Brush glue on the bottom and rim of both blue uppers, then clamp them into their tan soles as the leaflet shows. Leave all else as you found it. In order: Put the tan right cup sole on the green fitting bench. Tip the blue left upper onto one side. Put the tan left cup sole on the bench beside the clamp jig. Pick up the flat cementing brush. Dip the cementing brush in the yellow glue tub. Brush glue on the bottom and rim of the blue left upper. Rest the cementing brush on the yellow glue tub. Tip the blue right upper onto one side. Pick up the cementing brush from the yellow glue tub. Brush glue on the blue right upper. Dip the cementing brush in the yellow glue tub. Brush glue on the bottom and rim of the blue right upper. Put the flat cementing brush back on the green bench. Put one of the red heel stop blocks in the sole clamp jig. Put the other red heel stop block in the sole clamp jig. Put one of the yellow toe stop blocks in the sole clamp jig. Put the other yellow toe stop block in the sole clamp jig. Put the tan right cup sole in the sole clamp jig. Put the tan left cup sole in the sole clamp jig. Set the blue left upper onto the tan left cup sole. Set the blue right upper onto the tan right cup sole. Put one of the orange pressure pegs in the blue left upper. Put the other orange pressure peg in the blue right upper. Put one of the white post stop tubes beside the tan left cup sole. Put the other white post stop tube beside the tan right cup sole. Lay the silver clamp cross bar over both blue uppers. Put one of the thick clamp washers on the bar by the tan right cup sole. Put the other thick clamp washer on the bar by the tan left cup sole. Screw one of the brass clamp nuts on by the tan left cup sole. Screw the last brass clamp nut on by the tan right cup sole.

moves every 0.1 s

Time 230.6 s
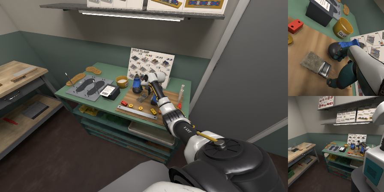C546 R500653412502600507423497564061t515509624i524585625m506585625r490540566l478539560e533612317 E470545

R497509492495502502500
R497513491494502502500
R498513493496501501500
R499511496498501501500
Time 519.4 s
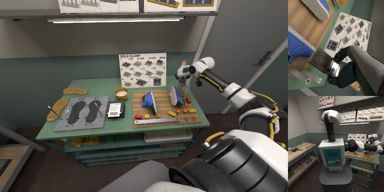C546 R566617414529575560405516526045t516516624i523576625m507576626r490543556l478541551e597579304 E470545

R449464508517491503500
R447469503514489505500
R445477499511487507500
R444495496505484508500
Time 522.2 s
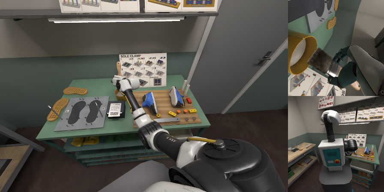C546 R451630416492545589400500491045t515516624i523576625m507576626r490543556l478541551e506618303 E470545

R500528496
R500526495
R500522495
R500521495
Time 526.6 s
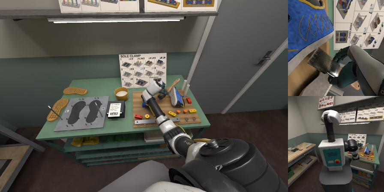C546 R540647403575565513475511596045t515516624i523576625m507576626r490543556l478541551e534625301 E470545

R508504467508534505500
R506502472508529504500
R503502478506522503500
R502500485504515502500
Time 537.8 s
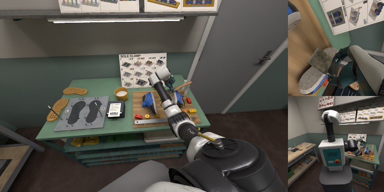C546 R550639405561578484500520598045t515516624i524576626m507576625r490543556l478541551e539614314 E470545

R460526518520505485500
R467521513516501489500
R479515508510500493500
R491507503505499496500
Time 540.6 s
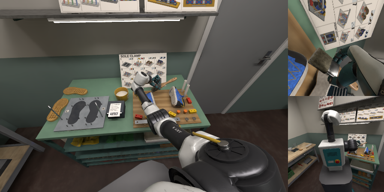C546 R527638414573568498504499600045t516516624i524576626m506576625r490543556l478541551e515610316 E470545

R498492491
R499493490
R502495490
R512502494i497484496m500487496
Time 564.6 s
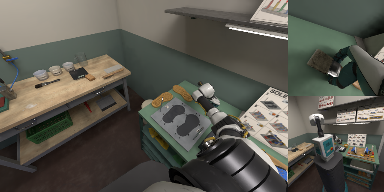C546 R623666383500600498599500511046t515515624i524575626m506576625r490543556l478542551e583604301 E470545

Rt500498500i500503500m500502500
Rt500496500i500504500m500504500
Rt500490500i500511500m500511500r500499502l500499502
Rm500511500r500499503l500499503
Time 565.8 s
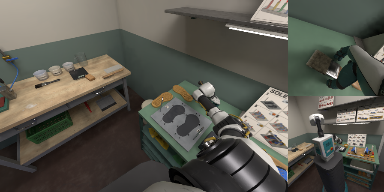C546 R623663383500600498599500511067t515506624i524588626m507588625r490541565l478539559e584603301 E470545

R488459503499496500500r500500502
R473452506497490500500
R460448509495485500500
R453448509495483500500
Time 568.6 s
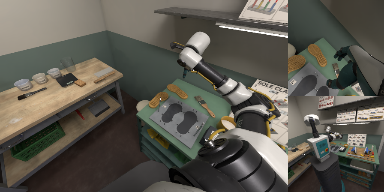C546 R560591388500600501548499587067t515506624i524588626m507588625r490541566l478539559e594578310 E470545

B541532438
B545535432
B549538428
B552539424
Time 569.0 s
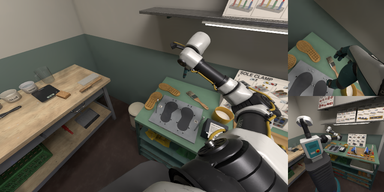C546 R561591388500600500549500587067t515506624i524588626m507588625r490541566l478539559e595578310 E470545

B553540422
B554541420
B554541420
B552539423
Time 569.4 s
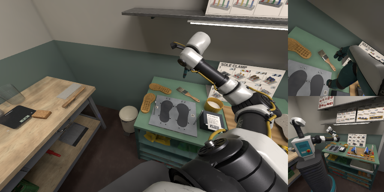C546 R561591389500600500549500587067t515506624i524588626m507588625r490541566l478539559e596577311 E470545

B551539425
B547536430
B544534435
B539530442
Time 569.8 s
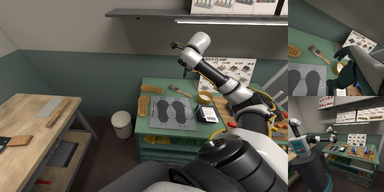C546 R562591389500600500549500587067t515506624i524588626m507588625r490541566l478539559e596577309 E470545

B534527448
B529523457
B523519466
B516514475
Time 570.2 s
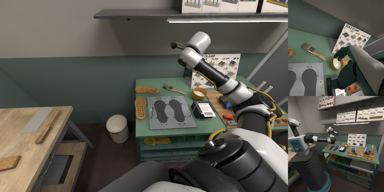C546 R562591389500600500549500587067t515506624i524588626m507588625r490541566l478539559e596577308 E470545

B509508485
hold
hold
hold
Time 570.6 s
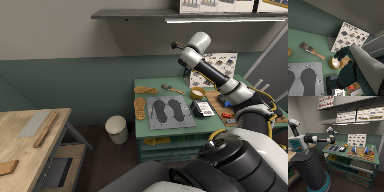C546 R561591389500600500549500587067t515506624i524588626m507588625r490541566l478539559e595577308 E470545

hold
hold
hold
hold
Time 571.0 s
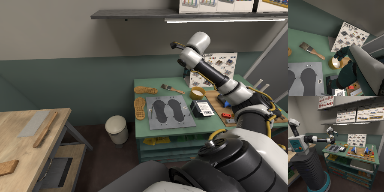C546 R561591388500600500548500587067t515506624i524588626m507588625r490541566l478539559e594577308 E470545

hold
hold
R499500500
R498505500e502503499
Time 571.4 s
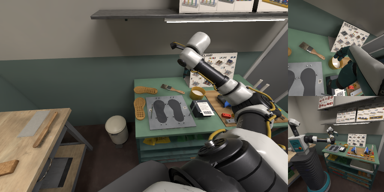C546 R561591388500600500549500587067t515506624i524588626m507588625r490541566l478539559e594577308 E470545

R498512500e505505498
R498518500e510500496
R498523500e511498496
R498528501499500499500e506509498
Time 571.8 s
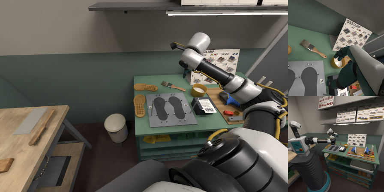C546 R562593387500600500549500587067t515506624i524588626m507588625r490541566l478539559e598570306 E470545

R497531501e501521500
R497525502e499523502
R497522502499500499500e499522502
R497524501e498523503
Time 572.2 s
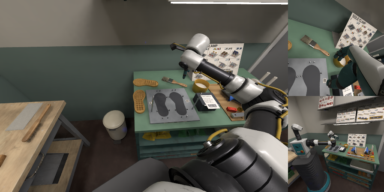C547 R562595386501600498548501587067t515506624i524588626m507588625r490541566l478539559e599569304 E470545

R498526501498500499500e498524503
R498528501498500499500e498526503
R497530502498500499500e498527503
R497530502498500499500e498527503
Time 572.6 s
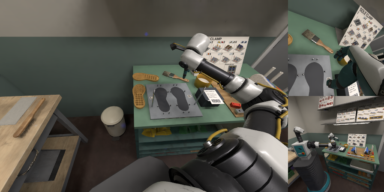C549 R564597383503600496548503587067t515506624i524588626m507588625r490541566l478539559e600569302 E470545

R498529502498500499500e498526503
R498528502498500499500e498525503
R498527501498500498500e498523503
R498524501e499519504
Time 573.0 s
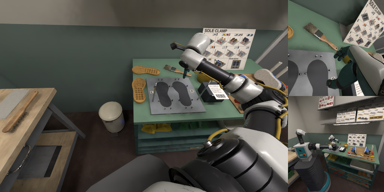C550 R566599380505600493548504587067t515506624i524588626m507588625r490541566l478539559e602569300 E470545

R498516501499500499500e499513503
R498506500e500506503
hold
hold
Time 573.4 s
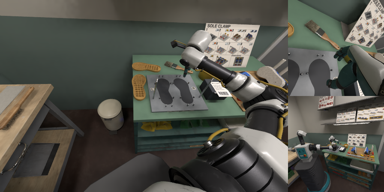C551 R566598379505600492549505587067t515506624i524588626m507588625r490541566l478539559e603568299 E470545

hold
hold
hold
Ri499500500m500499500
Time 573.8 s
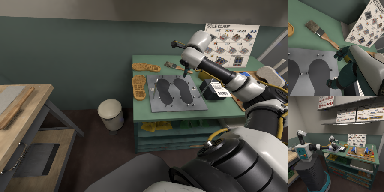C551 R566599379505600492549505587067t515506624i524588626m507588625r490541566l478539559e602568299 E470545

Rt500496500i497505500m499490498
Rt500490500i495511500m498469483
Rt500485499i494514499m499461464
Rt501486498i494512498m501469454
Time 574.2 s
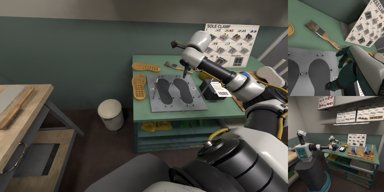C551 R566599379505600492549505587067t515494624i518601625m505551599r490541566l478539559e602568299 E470545

Ri496507498
Rt500496499
Rm500499495
Rm500500498
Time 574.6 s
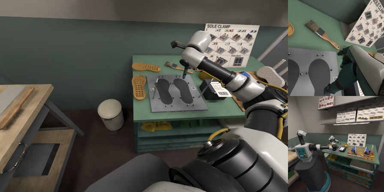C551 R566599379505600492549505587071t515488623i515606624m506543575r490541566l478539559e602568299 E470545

hold
hold
hold
R507500510502500500500t500513502i499488502e489531505
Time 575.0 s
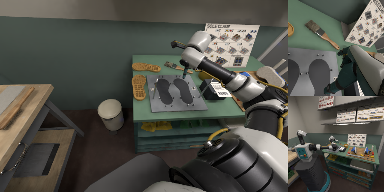C551 R567599380505600492549504587071t515488623i515605624m506543574r490541566l478539559e602568299 E470545

R514503521503500500500t500518502i499482502
R520506533504501500500t500516501i500484501
R524506542505502499500t500512500i500488500
R526507546505501499500t500511500i500489500
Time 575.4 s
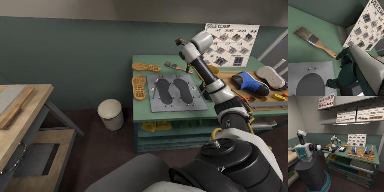C551 R576601395504600497550500587041t515508624i515585625m506543574r490541566l478539559e589588305 E470545

R528507547504501499500i500493500r500500499
R529505544503501500500i500495500
R526503536501499503500t501509499i501491499m500500499l501500499
R521501525501498504500t500499500i500499500m500500499l501500500
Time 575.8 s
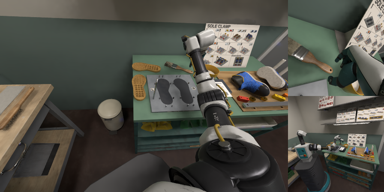C551 R587604412501600499549501587027t515518624i515575625m506543574r490541566l479539559e574590316 E470545

R512499512t500499500m500500501
R505498502m500500501r500500501
hold
hold
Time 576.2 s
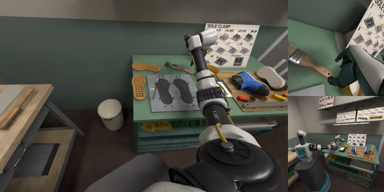C551 R589604414500600500549500587031t515515624i515578625m506543574r490541566l479539559e572587318 E470545

R500510499
R500523499
R499531498
R499530498
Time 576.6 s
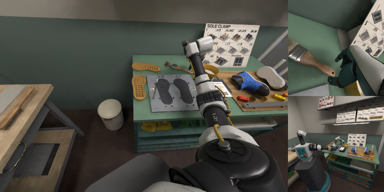C551 R589614414500600500549500587031t515515624i515578625m506543574r490541566l479539559e573591316 E470545

R499528498
R499523498
R500512498
hold
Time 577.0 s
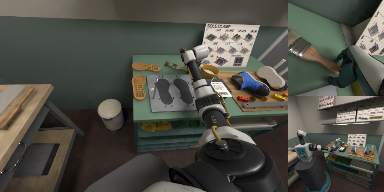C551 R589623414500600500549500587031t515515624i515578625m506543574r490541566l479539559e573594313 E470545

hold
hold
R499498498
R499499498
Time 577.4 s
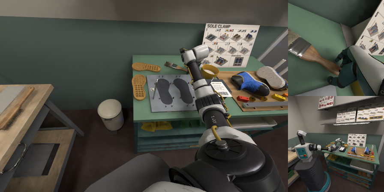C551 R589622414500600500549500587031t515515624i515578625m506543574r490541566l479539559e573594313 E470545

R499500498
R500501498
R500503498
R500498498
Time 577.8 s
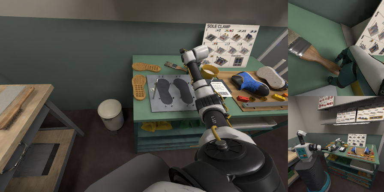C551 R589623414500600500549500587031t515515624i515578625m506543574r490541566l479539559e573595314 E470545

hold
hold
hold
hold
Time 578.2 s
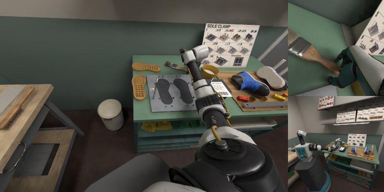C551 R589623414500600500549500587031t515515624i515578625m506543574r490541566l479539559e573594313 E470545

hold
Rt500506500i500495500
hold
Rt500506500i500495500
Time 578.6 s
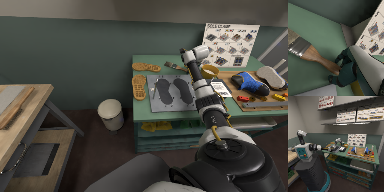C551 R589623414500600500549500587025t515519624i515575625m506543574r490541566l479539559e573594313 E470545

Rt500505500i500495500
Rt500504500i500495500
R499498499t500504500i500495500
Rt500504500i500494500
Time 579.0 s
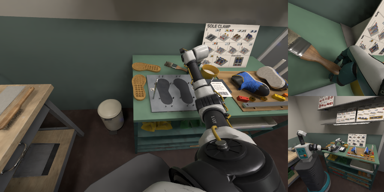C551 R589623414500600500549500587018t515524625i515570626m506543574r490541566l479539559e573594314 E470545

Rt500505500i500494500
Rt500505500i500494500
Rt500504499i501495499r500500499
Rt501509497i502489497m500500498r500500497l500500498
